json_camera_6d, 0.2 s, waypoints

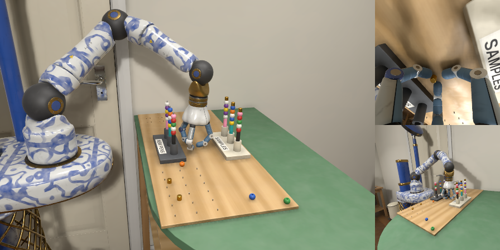R 18 74 990, -9 93 35, 69 31 -66, 22, tips 0 -20 132, 15 9 132, -17 10 132. Base. Camera 446, 1 -93 -37
{"arm": {"position": [0.018, 0.074, 0.990], "rotation": [0.721, -0.176, 0.670, 0.686, 0.312, -0.657], "gripper": 0.022, "thumb": [0.000, -0.020, 0.132], "index": [0.015, 0.009, 0.132], "middle": [-0.017, 0.010, 0.132]}, "base": [0.000, 0.000, 0.000]}

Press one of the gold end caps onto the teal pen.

{"arm": {"position": [0.019, 0.074, 0.990], "rotation": [0.724, -0.210, 0.657, 0.688, 0.296, -0.663], "gripper": 0.023, "thumb": [0.000, -0.020, 0.132], "index": [0.017, 0.010, 0.132], "middle": [-0.017, 0.010, 0.132]}, "base": [0.000, 0.000, 0.000]}
